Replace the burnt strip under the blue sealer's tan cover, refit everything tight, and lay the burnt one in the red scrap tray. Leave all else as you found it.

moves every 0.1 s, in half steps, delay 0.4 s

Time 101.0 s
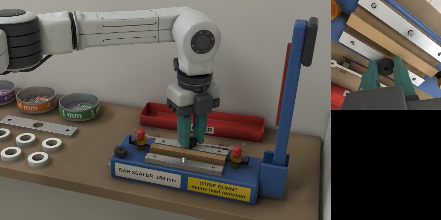C528 R520639471500600500418500443025e439579456

R500498500500386500500e502502500
R500498500500388500500
R500498500500388500500e502500500
R500498500500386500500
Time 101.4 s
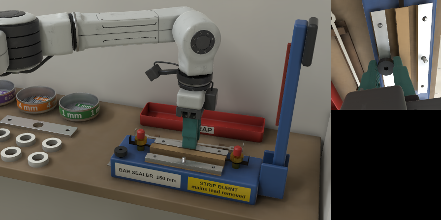C528 R520639471500600500486500401024e439580456

R500498500500386500500e502498500
R500498500500386500500
R500498500500386500500
R500498500500386500500e502502500
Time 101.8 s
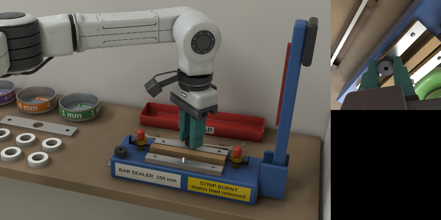C528 R520639470500600500564500423024e439580456

R500498500500388500500
R500498500500388500500
R500498500500386500500e500506498
R500498500500386500500
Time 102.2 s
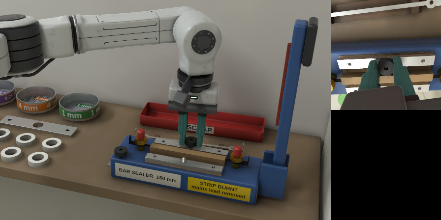C528 R520639470500600500600500496024e439581456

R498498500500394500500e500504500
R498498500500434500500
R498498500500474500500
hold
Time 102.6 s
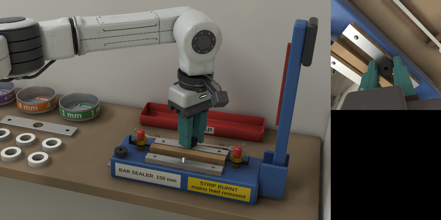C528 R521639470500600500571500571024e439582456

hold
R498498500500504500510
R498498500500514500506
R498498500500550500500
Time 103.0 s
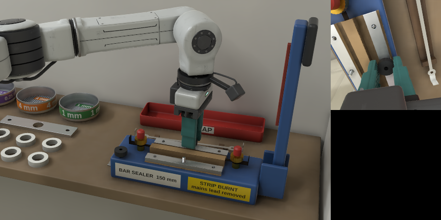C528 R521639470500600500537500593024e439583456

R498498500500590500500e500490502
R498498500500610500500
R500498500500614500500
R502500500500614500500e502494500
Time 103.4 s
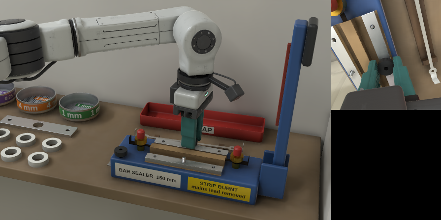C528 R521639470500600500544500590024e439583456

R500500500500614500500
R500500498500614500500
R500500498500614500500e498496500
R500498500500614500500
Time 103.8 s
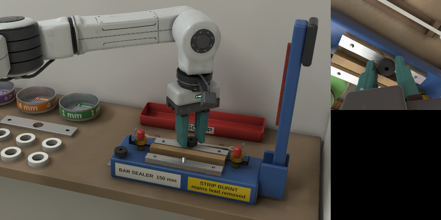C528 R520639471500600500595500533030e439582456

R500498500500612500500e498490500
R500500500500612500500
R500500500502614500500
R500500498500614500500e498496500
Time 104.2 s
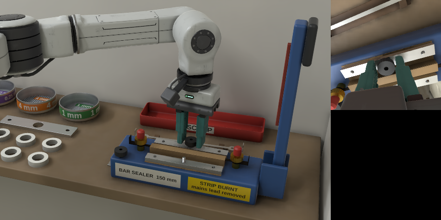C528 R520639470500600500587500452030e439581456

R500500500500612500500
R500498500500612500500
R500500498500614500500e498496500
R500500500500614500500
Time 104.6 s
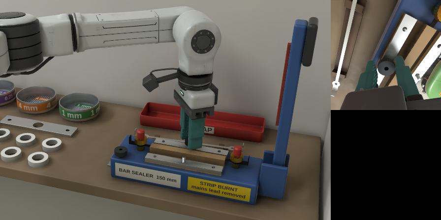C528 R520639470500600500523500403030e439580456

R500500500500612500500
R500500500500612500500e498496500
R500498500500606500490
R500498500500566500500
